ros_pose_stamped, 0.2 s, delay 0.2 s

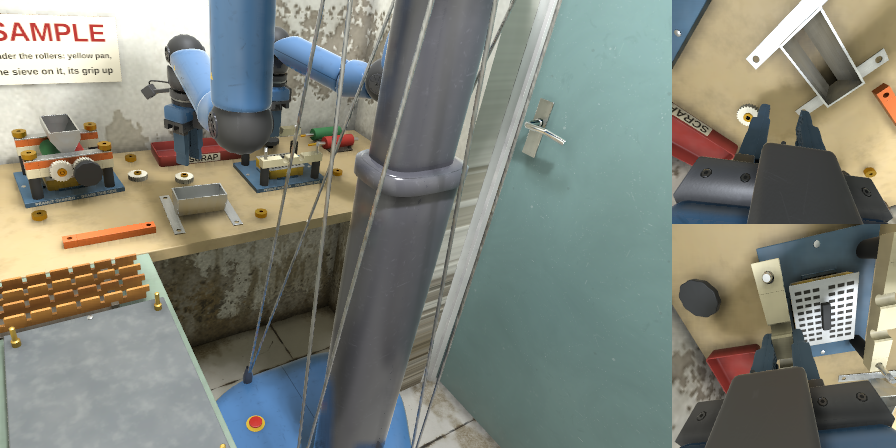R 475 -44 103, 0 -1 -100, -100 0 0, 21. L 370 208 103, 0 0 -100, -57 82 0, 34. Base. Camera -634 500 572, 70 -50 -51, -52 -85 12
right_pose: {position: {x: 0.4754, y: -0.0436, z: 0.1032}, orientation: {x: 0.706, y: -0.708, z: 0.003, w: 0.005}}
right_gripper: {position: 0.0212}
left_pose: {position: {x: 0.3702, y: 0.2080, z: 0.1030}, orientation: {x: 0.299, y: -0.954, z: 0.000, w: 0.000}}
left_gripper: {position: 0.0336}
base: {forward: 0.0000, left: 0.0000, turn_left: 0.000}

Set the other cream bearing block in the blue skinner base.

right_pose: {position: {x: 0.4759, y: -0.0434, z: 0.0802}, orientation: {x: 0.706, y: -0.708, z: 0.003, w: 0.004}}
right_gripper: {position: 0.0002}
base: {forward: -0.0001, left: 0.0000, turn_left: 0.000}
